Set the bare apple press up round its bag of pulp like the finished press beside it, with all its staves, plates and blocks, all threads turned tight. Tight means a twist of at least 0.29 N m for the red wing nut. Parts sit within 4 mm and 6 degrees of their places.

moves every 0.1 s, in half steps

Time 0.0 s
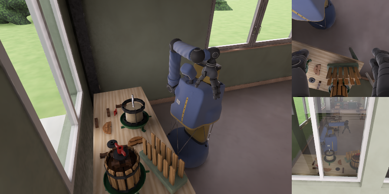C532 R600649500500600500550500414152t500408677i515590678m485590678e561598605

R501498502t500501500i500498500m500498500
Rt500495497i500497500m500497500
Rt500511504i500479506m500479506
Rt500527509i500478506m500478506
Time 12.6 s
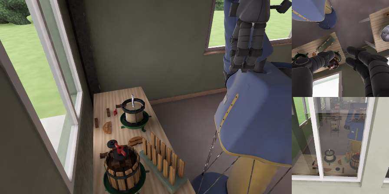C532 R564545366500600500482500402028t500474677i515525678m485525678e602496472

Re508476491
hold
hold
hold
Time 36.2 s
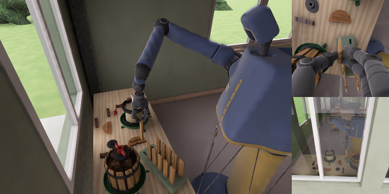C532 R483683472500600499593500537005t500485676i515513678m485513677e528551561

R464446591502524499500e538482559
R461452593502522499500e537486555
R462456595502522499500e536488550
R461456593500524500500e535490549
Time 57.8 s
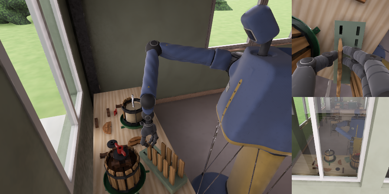C532 R497722448500600500582500558007t500485676i515513678m485515678e512584541

R503494498m500480491
R503474498m500479491
R500448497i500478490
R499418498
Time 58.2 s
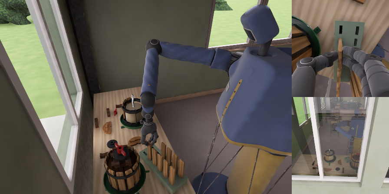C532 R497717448500600500582500558006t500485676i515513678m485514677e513581542

R498396504e520430523
R489388519500502500500e527424532
R481394537e531430544
R468414560502502499500e534448557
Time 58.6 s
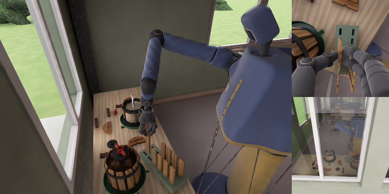C532 R494696452500600500582500557005t500486675i515513678m485514677e518566548

R456432577502502499500e536460563
R450448589500504497500e537470568
R448452590e537472565
R449454592502502499500
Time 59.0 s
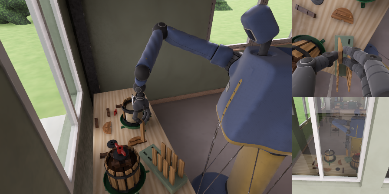C532 R484684470501600500583499555005t500486675i515513678m485514677e526558562

R449454592503502500500
R449454592
R449454592502502499500
R448454590502504499500e530480535
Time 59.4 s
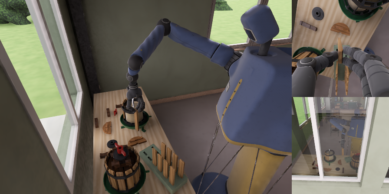C532 R473675490501600500584499554005t500486675i515513678m485514677e533554572

R448454590e528480529
R449454592e525482526
R449454592503502500500e521484521
R451454591e519482515
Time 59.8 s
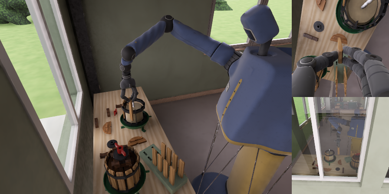C532 R462666510502600501585498553005t500486675i515513678m485514677e539549578

R449454592503502500500
R449454592503502500500
R448456590502504499500e508476491
R448458590e507464480
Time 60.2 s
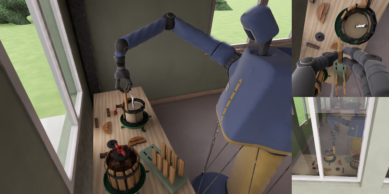C532 R451657529503600501586497551005t500486675i515513678m485514677e542545580

R451462588e500476480
R464488565504502502500e493502490
R479516539e488520497
R492520516
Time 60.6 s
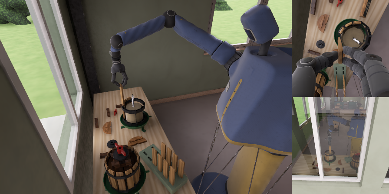C532 R443655544503600502587497550005t500486675i515513678m485514677e542542578

hold
hold
hold
hold
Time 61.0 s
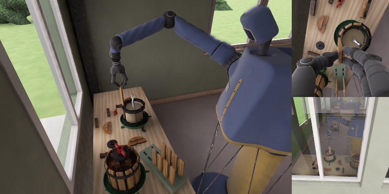C532 R442656544503600502587497550005t500486675i515513678m485514677e542543578

hold
hold
hold
R504496495
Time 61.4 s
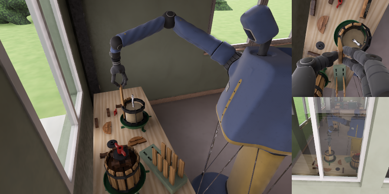C532 R442656544503600502587497550005t500486675i515513678m485514677e542543578

hold
hold
R504514499
R507530500t500525488m500478490
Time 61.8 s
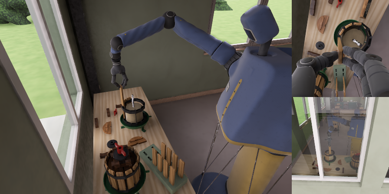C532 R443658544503600502587497550005t500486675i515513678m485514677e542543578

R506542498
R503538498
R504524495
R504506495
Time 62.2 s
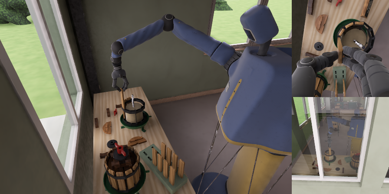C532 R443665544503600502587497550005t500486676i515513678m485514677e541548580

hold
R503496498
hold
hold
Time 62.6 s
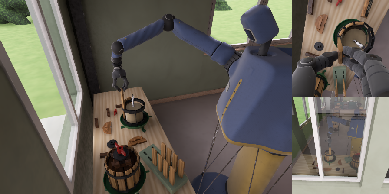C532 R443665544503600502587497550005t500486676i515513678m485514677e541548580

R499540496499504498500
R498582497499506496500
R498606497e465568494
R498600497500502500500e473560498
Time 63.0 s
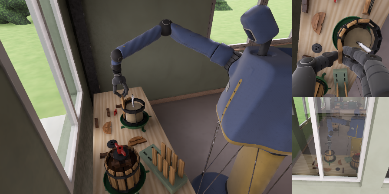C532 R442682544505600502588495547005t500486676i515513678m485514677e536556579

R503594498e478566507
R506590498e481584517
R503576498e483578513
R503564498
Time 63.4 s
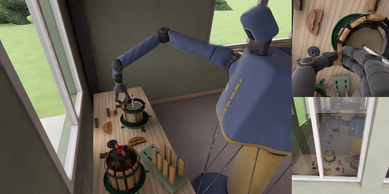C532 R442700544505600501588495547006t500485676i515513678m485514677e533570582

R502548496
R502540496
R503522498
hold
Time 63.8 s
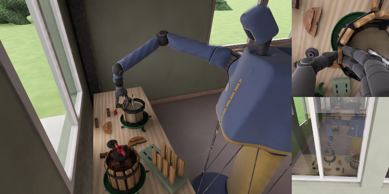C532 R442707544504600502588495547006t500485676i515513678m485514677e532576582

hold
hold
R500494497t500519492i500483493m500483493
R500492497t500507498i500494498m500494498
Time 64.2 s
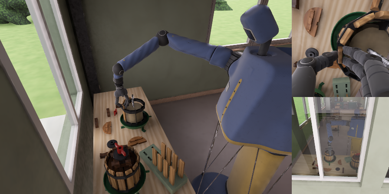C532 R442707544504600501588496547006t500485676i515513678m485514678e532576582

Rt500499500i500501500m500501500
Rt500498500i500502500m500502500
R503494498t500497499i500503499m500503499
R502488499t500497499i500504499m500504499
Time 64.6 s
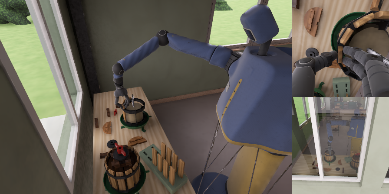C532 R443707544504600501588496547012t500482676i515516678m485517677e532575582

R502470499t500493500i500507500m500506500
R505452494t500494501
R517434477500498500500
R534430456
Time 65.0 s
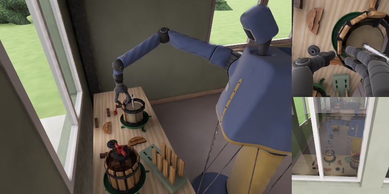C532 R445697541504600501588496548024t500476677i515522678m485522678e534570583

R553454434500496500500i500501500
R566488419
R573510411500496500500e500502500
R572514410e496502495
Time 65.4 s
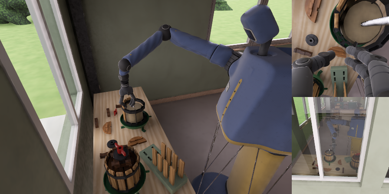C532 R458694526503600502587497550024t500476677i515523678m485522678e536566585

R573514408
R573514408497498500500
R573514411497496500500
R571514412498496501500
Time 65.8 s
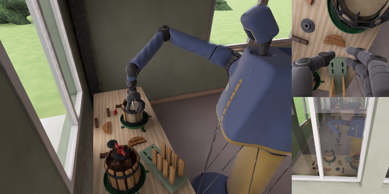C532 R473698507502600501586497551024t500476677i515523678m485522678e535567583

R570514411500496500500e479508473
R573516411e477510470
R572514410499498498500e476514468
R573514411498496501500e476516468
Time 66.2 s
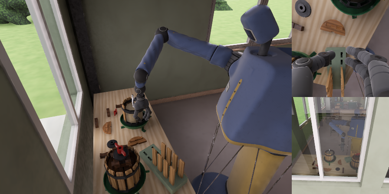C532 R487701489502600501585498553024t500476677i515523678m485522678e530569577

R571512412e474514462
R571514412e470516455
R572514410499498498500e469520453
R572514410498496501500e469520446
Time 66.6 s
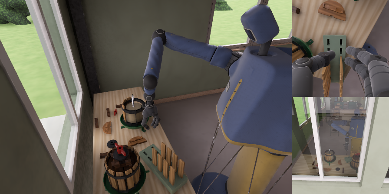C532 R502705471501600501584499555024t500476677i515523678m485522678e524571566

R573516411498496501500e468520439
R571516412e467520434
R570520414499496498500e468524432
R565526420500496500500
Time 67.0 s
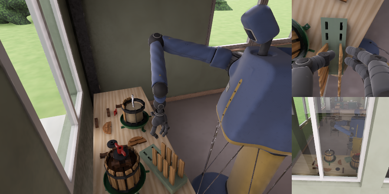C532 R517709453500600500582500557024t500476677i515523678m485522678e517575551

R547534443
R526536468
R510526487
hold
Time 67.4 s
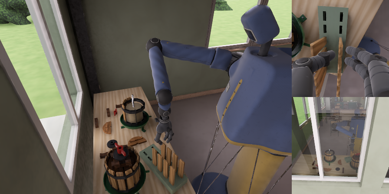C532 R521715447500600501582500557024t500476677i515523678m485522678e513581542

hold
hold
R503512498500498500500t500504500i500496500m500497500
R502524499t500505500i500495500m500496500
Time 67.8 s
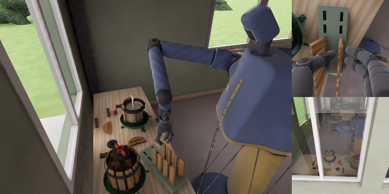C532 R522717447500600500581500558021t500478677i515521678m485521678e513582542

R502532499t500505500i500495500
R502528499t500505500i500495500m500496500
R503518498t500505500i500495500m500496500
Rt500505500i500495500m500496500
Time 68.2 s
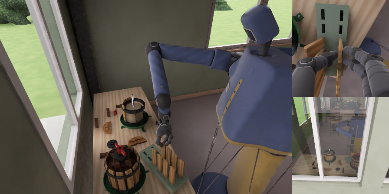C532 R522722448500600500581500558010t500484677i515516678m485517678e512586542

Rt500502500i500495500m500496500
Rt500505498i500496498m500497499
Rt500516493i500488495m500489496
Rt500526487i500481491m500482492
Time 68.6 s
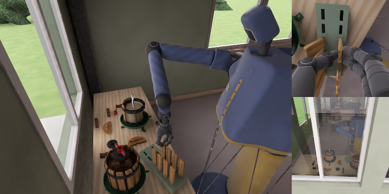C532 R522722448500600500581500558007t500485676i515514678m485515678e512586542

Rt500527485i500479490m500480490
R502494499t500527485i500478489m500478490
R502476499i500478490m500479491
R502450499
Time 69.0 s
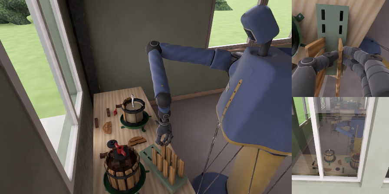C532 R522719448500600500581500558005t500486676i515514678m485515677e512585542

R497422502e515440519
R489402511500496500500e523424530
R470408536500492500500e533426553
R454424558500490500500
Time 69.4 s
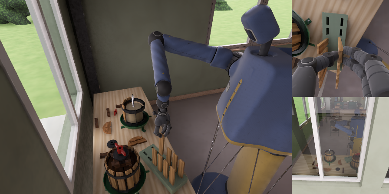C532 R517702453500600500579500561005t500486676i515514678m485515677e517571548

R442438575502490499500
R437446579502490499500
R434448578502490499500
R437448579502490499500
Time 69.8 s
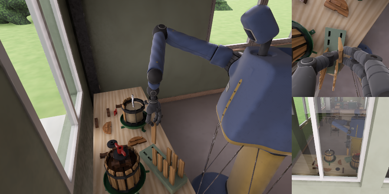C532 R504691470501600500574499567005t500486676i515514678m485515677e525563564

R437448579503490500500e541462554
R439448578503488500500
R437446576503488500500
R437448579502490499500
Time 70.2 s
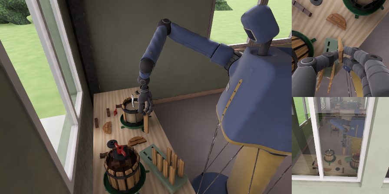C532 R491680486501600501569498573005t500486676i515514678m485515677e534555574

R435448580500490500500
R437448579501490502500
R439448578503490500500e527472519
R437448576503490500500e523470510
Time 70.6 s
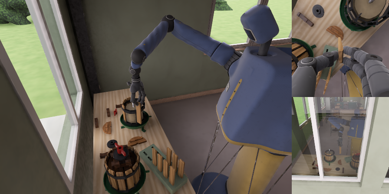C532 R477670504502600501563498577005t500486676i515514678m485515677e541550581

R437446576503490500500
R439448578503490500500
R439448578503490500500
R437448579503490500500
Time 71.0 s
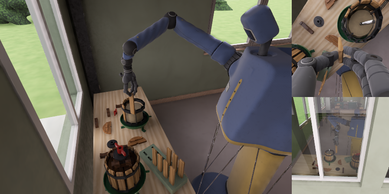C532 R464660520502600502557497582005t500486676i515514678m485515677e545545583

R437450579503490500500
R439458575503488500500
R456486554503490500500e492498486
R473512531501492502500e488508491
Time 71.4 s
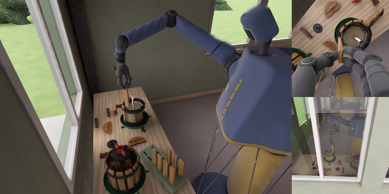C532 R452654534502600503551496586005t500486676i515514678m485515677e545542581

R490516513
hold
hold
hold
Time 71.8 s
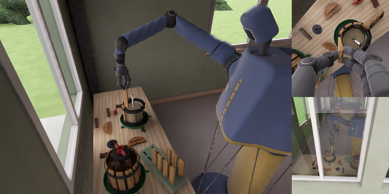C532 R451656536502600503550496586005t500486676i515514678m485515677e545543582

R504514495
R504532495
R504542495
R503538498
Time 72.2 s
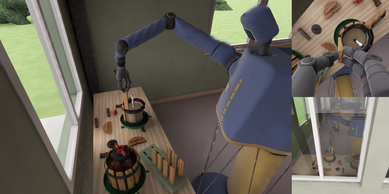C532 R451663535502600503550496586005t500486676i515514678m485515677e544546582

R503524498
Rt500526487m500478490
hold
hold
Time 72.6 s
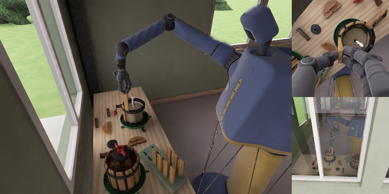C532 R452665535502600503550496586005t500486676i515514678m485515677e543548583

R500540497502502499500
R499584496500506497500
R499608496
R499600498
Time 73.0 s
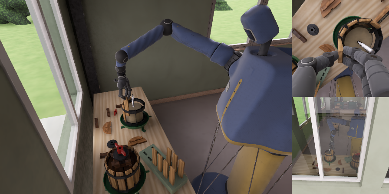C532 R451682535503600503552495585005t500486676i515514678m485515677e539556583

R503594498e477556500
R506590498
R505576496
R503562498
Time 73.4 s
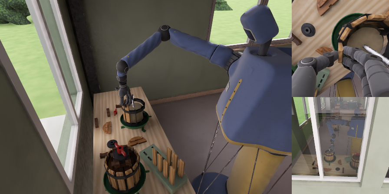C532 R451700535503600503552495585005t500486676i515514678m485515677e535567583

R502550499
R502540499
R503522498
hold
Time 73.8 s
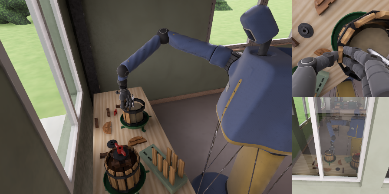C532 R451707535503600503553496585005t500486676i515514678m485515677e533572583

R503498498
hold
Rt500520491i500483493m500483493
Rt500507497i500494498m500494498
R502494496t500499500i500501500m500501500
Rt500498500i500502500m500502500
Rt500497500i500503500m500503500
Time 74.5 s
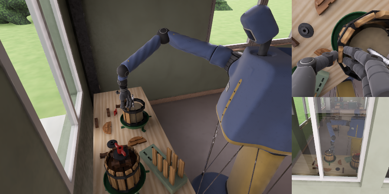C532 R451707535503600503552496585010t500484676i515516678m485517678e533572583

R502492499t500496500i500504500m500504500
R502488499t500492500i500507500m500507500
R502470499i500505500m500504500
R505452494t500496500
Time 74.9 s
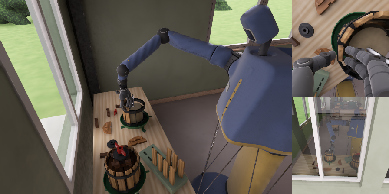C532 R451705535503600503552496585023t500477676i515522678m485523678e534571583

R513434475501506502500
R528432451500510500500e505464491
R540456424500512500500
R549488407500512500500
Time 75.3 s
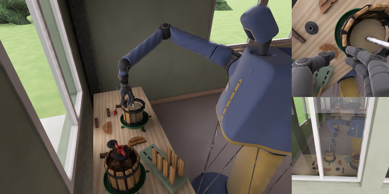C532 R456693526502600503557496582024t500476676i515523678m485523678e536563582

R554512400500512500500
R554516400500510500500
R554518400500510500500
R556516399497510500500e474516467
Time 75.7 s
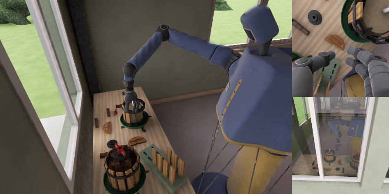C532 R467696506502600503564496577024t500476676i515523678m485523678e532566578

R554514400497510500500
R556514399498510501500
R556516399498510501500
R554516400498510501500
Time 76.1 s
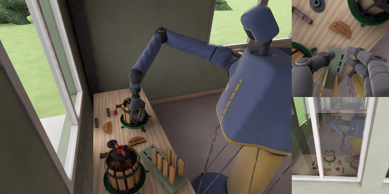C532 R478700485501600502569498572024t500476676i515523678m485523678e526569569

R553516401498510501500
R554516400497510500500e469522443
R554516400499510498500
R554516400500510500500
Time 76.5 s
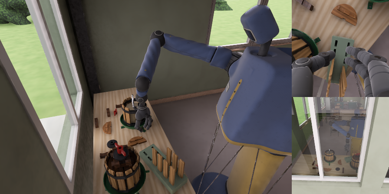C532 R489704465501600501574498567024t500476676i515523678m485523678e520573557

R554516400498510501500
R554516403498508501500
R552520404498510501500
R549528409498510501500e474532427
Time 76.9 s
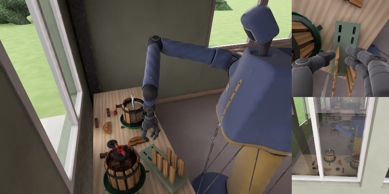C532 R500708445500600501579499562024t500476676i515523678m485523678e513578542

R537538434498508501500e480534445
R519538463498506501500
R507526487
R503508498
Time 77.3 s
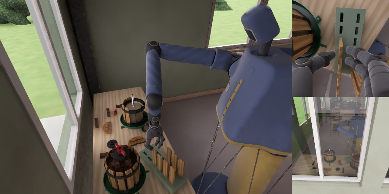C532 R505715436499600500582500558024t500476676i515523678m485523678e510584533

hold
hold
R500510497t500504500i500495500m500496500
R500524497t500505500m500495500
